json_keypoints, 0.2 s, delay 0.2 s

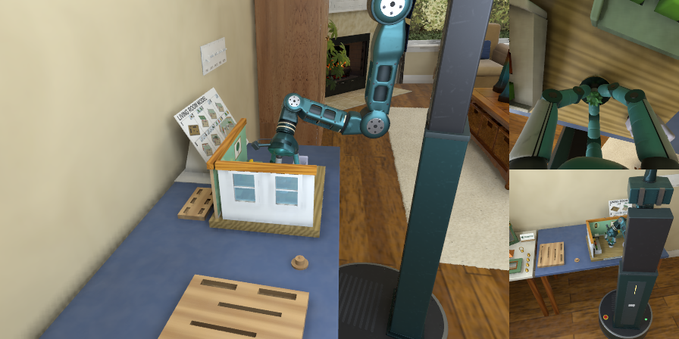R 337 163 77, 3 5 -100, 4 -100 -5, 16, tips 0 -15 151, 14 8 151, -15 9 151. Base. Camera -61 1133 631, 41 -80 -44, -90 -44 -5
{"arm": {"points": [333.7, 157.0, 197.1, 336.4, 181.3, 78.3, 337.7, 145.5, 76.4], "thumb": [0.0, -15.1, 151.5], "index": [13.8, 8.0, 151.4], "middle": [-15.4, 8.9, 151.3]}, "base": [0.0, 0.0, 0.000]}

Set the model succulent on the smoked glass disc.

{"arm": {"points": [333.6, 157.0, 196.7, 336.3, 184.0, 78.0, 337.8, 142.7, 75.9], "thumb": [0.0, -18.2, 151.7], "index": [16.4, 9.6, 151.8], "middle": [-18.3, 10.4, 151.6]}, "base": [0.2, 0.0, 0.000]}
